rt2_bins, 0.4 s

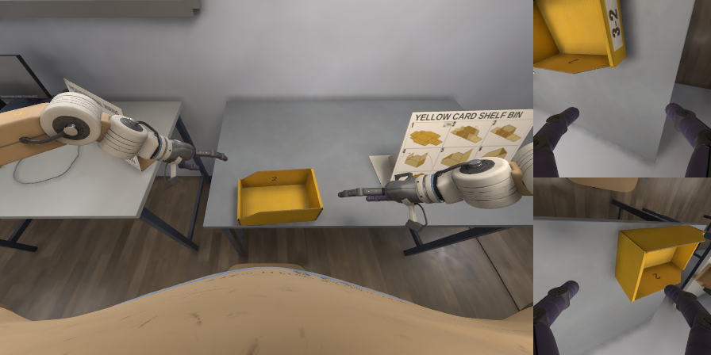R 318 -255 976, 30 49 -82, -13 87 47, 100, tips 0 -59 146, 0 58 147. L 437 181 974, 35 -45 -82, 5 88 -47, 101, tips 0 59 146, 0 -59 146. Base. Head 0 57. Camera 87 -1 1434, 54 0 -84, 0 -100 0

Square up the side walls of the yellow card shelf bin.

1 128 128 128 128 128 128 52 128 128 128 128 128 128 128 128 128 128 128 128 51 128 128 128 128 128 128 128 128 128 128 128
